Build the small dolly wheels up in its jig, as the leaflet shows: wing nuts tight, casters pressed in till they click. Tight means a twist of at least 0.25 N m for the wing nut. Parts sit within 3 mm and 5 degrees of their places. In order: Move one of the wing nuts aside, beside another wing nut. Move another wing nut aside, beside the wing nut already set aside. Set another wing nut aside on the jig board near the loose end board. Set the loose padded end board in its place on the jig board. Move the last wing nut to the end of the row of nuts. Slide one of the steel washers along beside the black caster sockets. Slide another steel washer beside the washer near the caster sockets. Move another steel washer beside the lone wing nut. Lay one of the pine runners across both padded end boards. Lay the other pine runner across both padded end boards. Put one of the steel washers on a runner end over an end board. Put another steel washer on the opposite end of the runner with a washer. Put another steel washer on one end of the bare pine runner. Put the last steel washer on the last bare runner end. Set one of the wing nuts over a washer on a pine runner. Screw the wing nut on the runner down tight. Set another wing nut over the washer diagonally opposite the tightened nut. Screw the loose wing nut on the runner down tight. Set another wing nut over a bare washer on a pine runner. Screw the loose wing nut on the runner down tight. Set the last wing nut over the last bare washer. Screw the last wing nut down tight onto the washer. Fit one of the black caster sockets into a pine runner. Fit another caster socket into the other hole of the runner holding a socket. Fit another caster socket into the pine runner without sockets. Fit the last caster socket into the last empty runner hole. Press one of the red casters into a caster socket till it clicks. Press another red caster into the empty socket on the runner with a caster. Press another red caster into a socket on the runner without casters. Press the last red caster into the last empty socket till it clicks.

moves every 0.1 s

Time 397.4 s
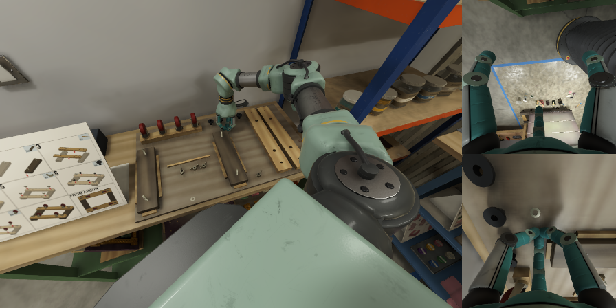C552 R499645398500600500479500402001t500493647i506505647m492505647e552564357 L375582220500600500574500567142t500582647i571459647m429459647e392507153 E458552

R523500493
R522500492
R521500491
R519500487
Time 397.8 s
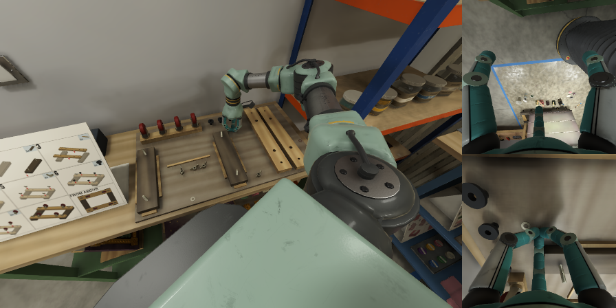C552 R506645395500600500479500402001t500493647i506505647m492505647e560563355 L375582221500600500574500567142t500582647i571459647m429459647e392507154 E458552

R517500485
R511500487
R506499493
R503490497t500501498i497497497m504498497
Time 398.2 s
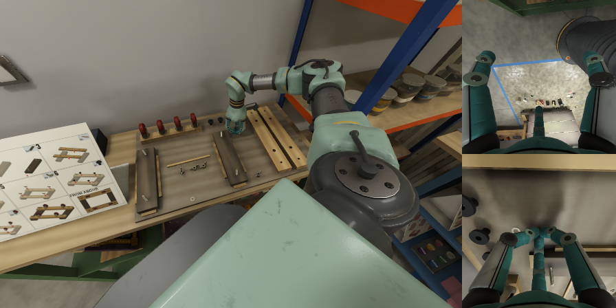C552 R509645392500600500479500402001t500493647i507505647m492505647e565563354 L375581221500600500574500567142t500582647i571459647m429459647e392507154 E458552

R502480498t500495499i503501499m498501499e499488502
R501471499t500492500i507504500m494503500
R500472499t500492500i507504500m494504500
R500480498
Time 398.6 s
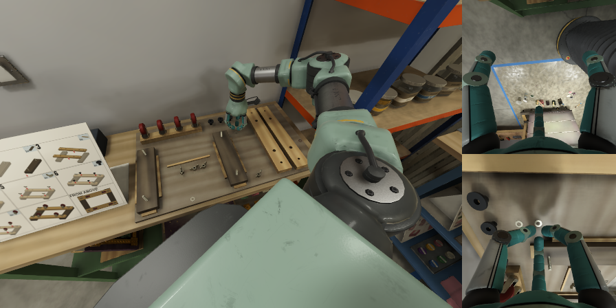C552 R509637392500600500479500402014t500485646i512507646m487507646e566558354 L375581221500600500574500567142t500582647i571459647m429459647e392507153 E458552

Rt500498500
hold
hold
R500491500
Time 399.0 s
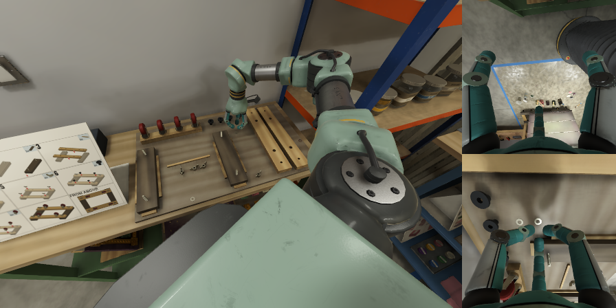C552 R509636392500600500479500402017t500483646i514508646m486508646e567557354 L375581221500600500574500567142t500582647i571459647m429459647e392507153 E458552

R500484499
R501484499
hold
R501497499
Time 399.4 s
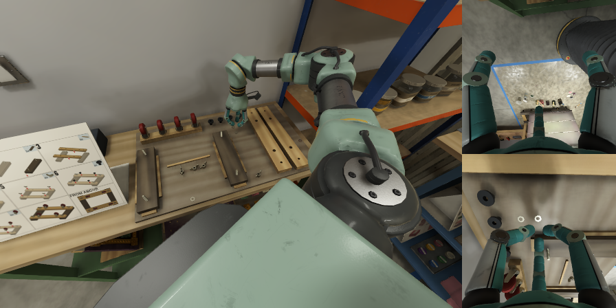C552 R510632392500600500479500402017t500483646i514508646m486508646e567556354 L375581221500600500574500567142t500582647i571459647m429459647e392507154 E458552

hold
hold
Rt500497502i503502502m497502502
Rt500481506i517510506m483509506
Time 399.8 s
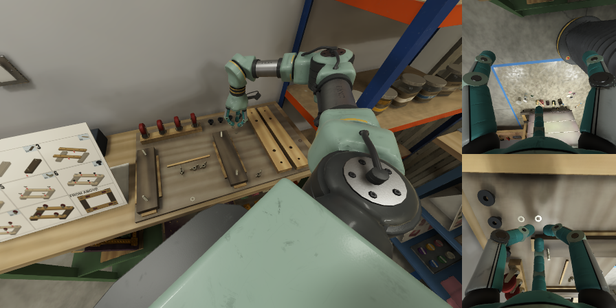C552 R509632392500600500479500402021t500481648i516509647m484509647e567556354 L375581221500600500574500567142t500582647i571459647m429459647e392507153 E458552

Rt500458506i537521506m463521506
Rt500448500i548528500m452528500
Rt500454494i541524494m459524494
hold
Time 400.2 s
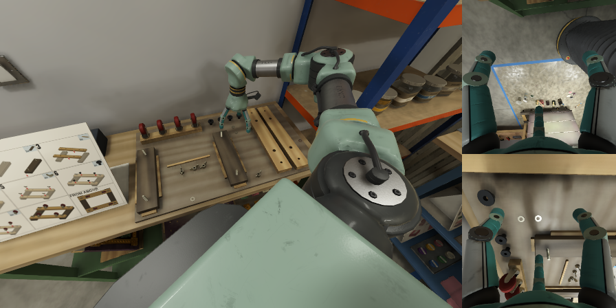C552 R509632392500600500479500402133t500424649i564537649m436537649e567556354 L375581221500600500574500567142t500582647i571459647m429459647e392507153 E458552

hold
hold
hold
hold
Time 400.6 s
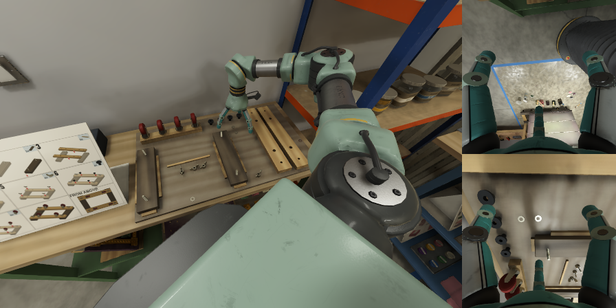C552 R509632392500600500479500402142t500418647i570541646m430541646e567556354 L375581221500600500574500567142t500582647i571459647m429459647e392507153 E458552

Ri501500500
R498495494t500510500i492495500m508495500
R494490485t500513500i489493500m511494500
R486488470t500511500i490494500m510494500
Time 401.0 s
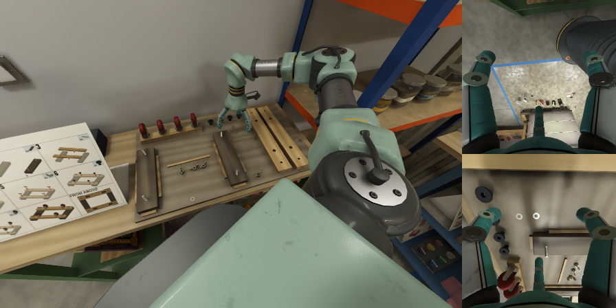C552 R509630390500600500479500402131t500426647i563537647m437537647e567555354 L375581221500600500574500567142t500582647i571459647m429459647e392507153 E458552

R478492452t500508500i490494500m510494500
R471499438t500506500i490494500m510494500
R467504429t500505500i490494500m510494500
R465506427t500506500i490494500m510494500
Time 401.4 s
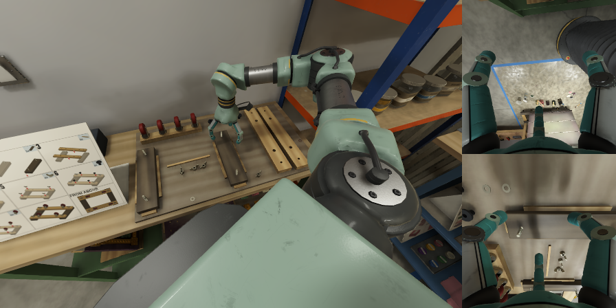C552 R498630368500600501479501402104t500436647i550529647m450529647e566556354 L375581221500600500574500567142t500582647i571459647m429459647e392507154 E458552

R465507426t500507500i490494500m510494500
R465507426t500508500i490494500m510494500
R465507426t500509499i490494496m510494496e454511507
R466507426t500509500i489494492m510494492e447511506
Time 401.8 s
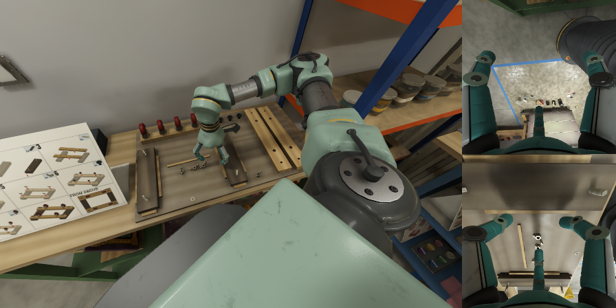C552 R485633343500600501479501402077t500446647i538521645m463521645e555560357 L375582221500600500574500567142t500582647i571459647m429459647e392507154 E458552

R466507427t500509500i489494488m511494488
R467508428t500510498i489494490m511494490
R468507431t500512493i490495494m510495494
R472506440t500512489i491495497m509495497
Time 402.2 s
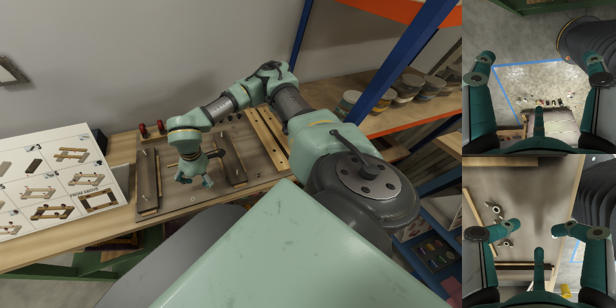C552 R473636318500600501479501402048t500460642i524514634m475514634e533565357 L375582221500600500574500567142t500582647i571459647m429459647e392507154 E458552

R479504453t500512489
R487502470t500510492i495497499m505497499
R495500485t500508496
Rt500506499
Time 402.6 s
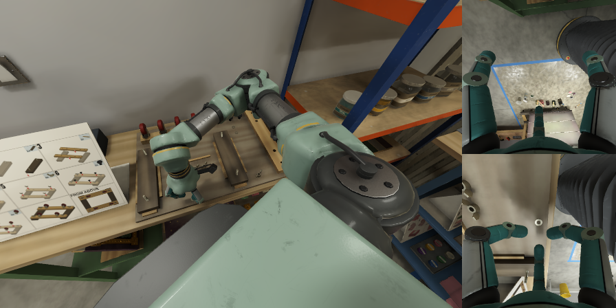C552 R469637308500600500479500402031t500473633i519511632m481511632e520569355 L375582221500600500574500567142t500582647i571459647m429459647e392507154 E458552

Rt500505500
Rt500505500
Ri499499499m501499499
Rt500504498i497498498m503498498
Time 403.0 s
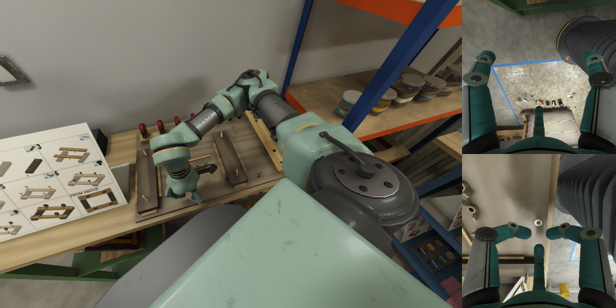C552 R468637308500600500479500402026t500478633i518510632m482510632e520569355 L375582221500600500574500567142t500582647i571459647m429459647e392507154 E458552

Rt500500499i499499500m501499500
R501499500t500500501i501500501m499500501
Rt500500501
Ri501501501m499501501
hold
R502499500
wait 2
R502509501
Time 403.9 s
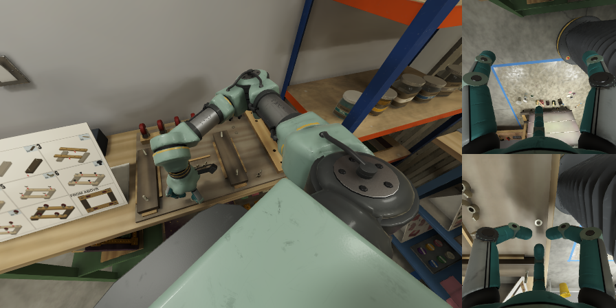C552 R468637308500600500479500402025t500479633i518510633m482511633e520569355 L375582221500600500574500567142t500582647i571459647m429459647e392507154 E458552

R501518501
R502528501
R501529500
R502526500
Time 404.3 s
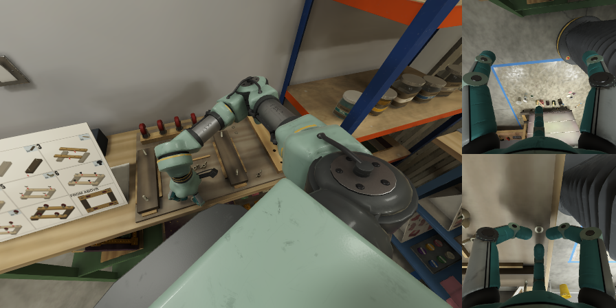C552 R468644308500600500479500402025t500479633i518510633m482511633e521575354 L375582221500600500574500567142t500582647i571459647m429459647e392507154 E458552

R501518500
R501509500
hold
Rt500504500i497498500m503498500
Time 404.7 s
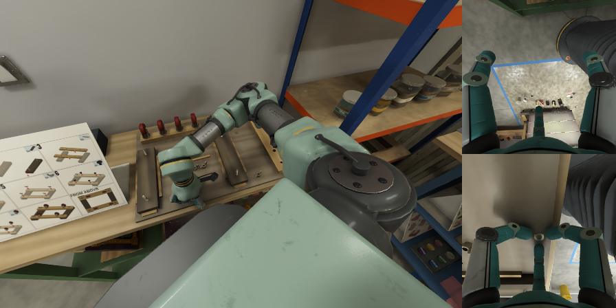C552 R468649308500600500479500402025t500479632i518510632m482510632e521577353 L375582221500600500574500567142t500582647i571459647m429459647e392507154 E458552

Rt500505500i496498500m504498500
hold
R502502500t500504500i496498500m504498500
Ri496498501m504498501
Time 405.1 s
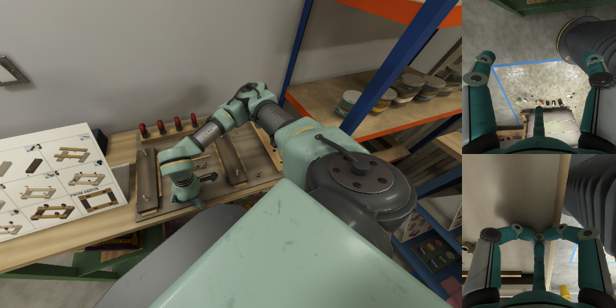C552 R468650308500600500479500402018t500484632i515509632m485509632e521577353 L375582221500600500574500567142t500582647i571459647m429459647e392507154 E458552

Rt500503501m504498501
Rt500503501i496498501m504498501
Rt500504500i496498500m504498500
Rt500504500i495498500m504497500
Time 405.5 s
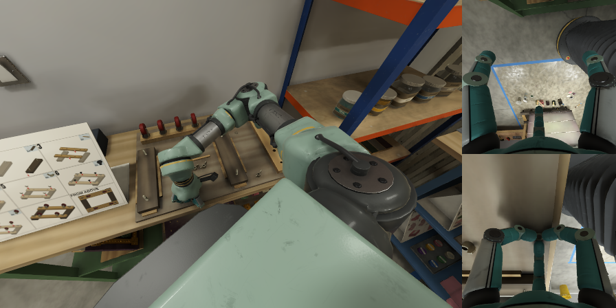C552 R468649308500600500479500402010t500488633i512507633m488507633e521577353 L375582221500600500574500567142t500582647i571459647m429459647e392507154 E458552

Rt500504500i496498500m504497500
Rt500501499i497498498m503498498
R502503500t500503497i495497496m505497496
hold
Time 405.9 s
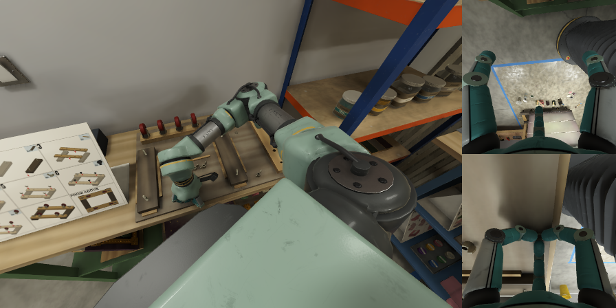C552 R468649308500600500479500402010t500488633i512507633m489507633e521577353 L375582221500600500574500567142t500582647i571459647m429459647e392507154 E458552

hold
Rt500503498
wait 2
R503491501
R504478502500498500500e501482505
R511461507500494500500
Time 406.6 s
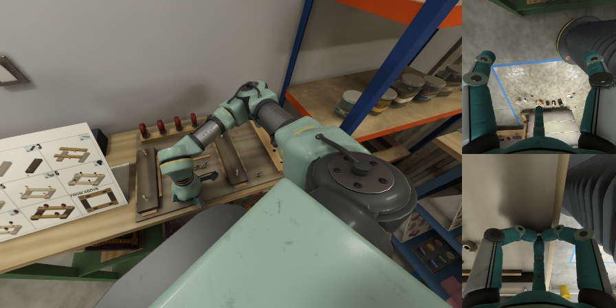C552 R469647308500600500480500402010t500488632i512507632m489506632e521576354 L375582221500600500574500567142t500582647i571459647m429459647e392507154 E458552

R521451513500489500500
R536453523500483500500
R548461532500476500500
R557474538500471500500
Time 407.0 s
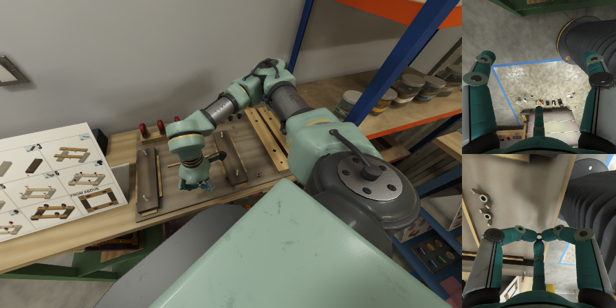C552 R479632315500600500498500400010t500488632i512507632m489506632e534562358 L375582221500600500574500567142t500582647i571459647m429459647e392507154 E458552

R560484541500469500500
R562494542500468499500
R562500542500468499500
R561506542500467499500
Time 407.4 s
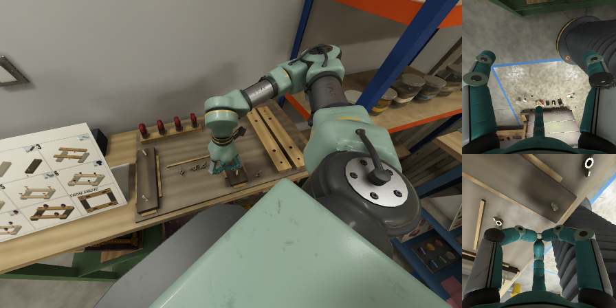C552 R500628330500600500535500406010t500488632i512507632m488506632e564554355 L375582221500600500574500567142t500582647i571459647m429459647e392507154 E458552

R560511541500468500500
R556522538500470500500
R550531534501473500500
R537538525501480500500
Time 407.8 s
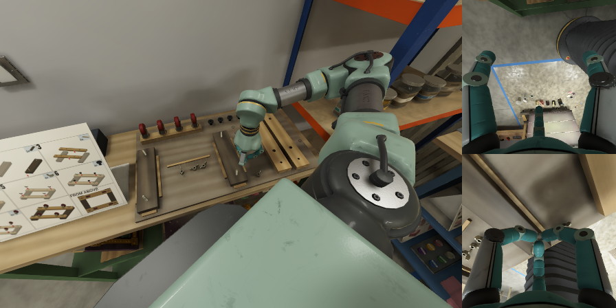C552 R519635344500600499566500425010t500488632i512507632m488506632e587555345 L375582221500600500574500567142t500582647i571459647m429459647e391507154 E458552

R523539515501487500500e508507495
R511534506
R503525502
R501514499
